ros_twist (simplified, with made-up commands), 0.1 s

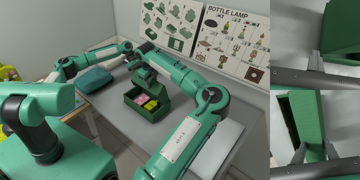R 630 11 195, 18 -3 -98, 96 -19 18, 47. L 746 138 101, -13 -67 -73, -98 20 0, 0. Base. Camera -18 -377 837, 59 45 -67, 57 -82 -5

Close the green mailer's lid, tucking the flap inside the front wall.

right_twist: {linear: {x: -0.098, y: 0.018, z: -0.099}, angular: {x: -0.04, y: -0.31, z: -0.01}}
right_gripper: {position: 0.045}
left_twist: {linear: {x: -0.047, y: -0.064, z: -0.088}, angular: {x: 0.14, y: -0.04, z: 0.00}}
left_gripper: {position: 0.001}
cmd_vel: {linear: {x: 0.000, y: 0.000}, angular: {z: 0.00}}
